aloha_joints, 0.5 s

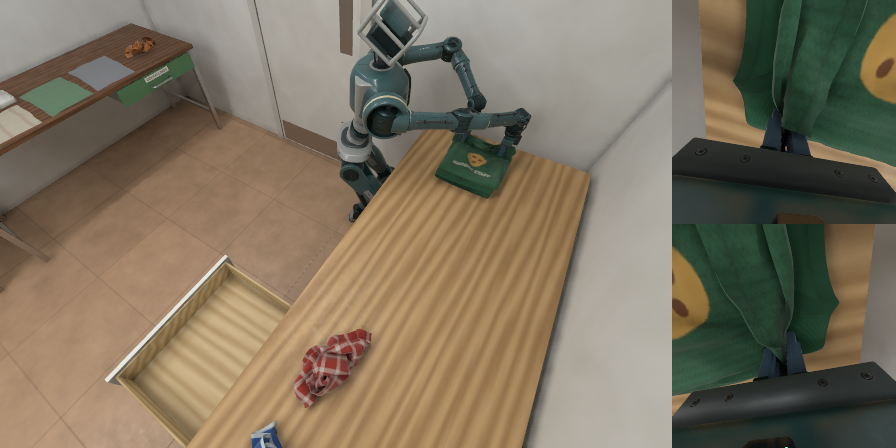R joints 84 -6 -103 17 103 -78 -130, 640 -70 859, 2 6 -100, 46 88 6, 9. L joints 98 9 -114 84 97 -71 46, 473 16 866, 4 6 -100, -45 -89 -7, 9. Torso joints 375. Base. Camera -36 -1261 1902, -7 57 -82, 100 8 -4
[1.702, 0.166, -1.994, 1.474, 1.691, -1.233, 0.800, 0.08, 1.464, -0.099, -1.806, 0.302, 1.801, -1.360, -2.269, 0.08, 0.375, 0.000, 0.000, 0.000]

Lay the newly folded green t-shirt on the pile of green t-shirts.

[1.706, 0.155, -2.004, 1.474, 1.678, -1.244, 0.804, 0.30, 1.466, -0.064, -1.794, 0.361, 1.806, -1.332, -2.252, 0.30, 0.375, 0.000, 0.000, 0.001]
